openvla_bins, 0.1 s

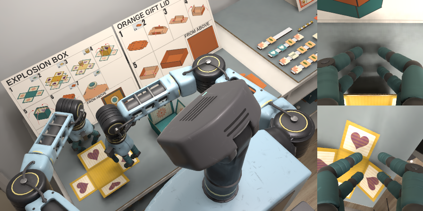R -112 172 1064, 8 60 80, 85 37 -37, 23, tips 19 -19 131, 19 20 131, -19 20 131, -19 -19 131. L -264 133 1178, 4 55 83, 82 -50 29, 22, tips 18 19 131, 19 -19 131, -19 -20 132, -19 20 131. Base. Camera 1870, -8 -60 -80

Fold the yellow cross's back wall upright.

129 125 138 130 142 146 53 128 128 128 128 128 128 128 128 128 128 128 128 128 128 128 128 128 128 51 128 128 128 128 128 128 128 128 128 128 128 128 128 128 128
